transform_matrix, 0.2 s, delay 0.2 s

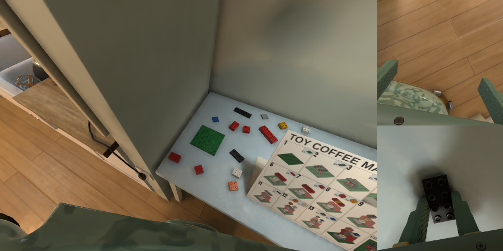R 233 -759 755, 3 -9 -99, -89 -45 1, 31. L -59 315 513, -20 30 -93, 84 55 0, 110. Base. Camera 139 12 1361, 58 10 -81, 16 -99 0
right matrix: 0.445 -0.895 0.032 0.233 -0.890 -0.446 -0.095 -0.759 0.099 0.014 -0.995 0.755; gripper: 0.031
left matrix: -0.510 0.837 -0.199 -0.059 0.780 0.548 0.304 0.315 0.363 0.000 -0.932 0.513; gripper: 0.110
base: 0.000 0.000 0.000

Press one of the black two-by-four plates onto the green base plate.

right matrix: 0.444 -0.895 0.033 0.233 -0.890 -0.445 -0.096 -0.758 0.101 0.014 -0.995 0.765; gripper: 0.023
left matrix: -0.510 0.837 -0.199 -0.059 0.780 0.548 0.304 0.315 0.363 -0.001 -0.932 0.513
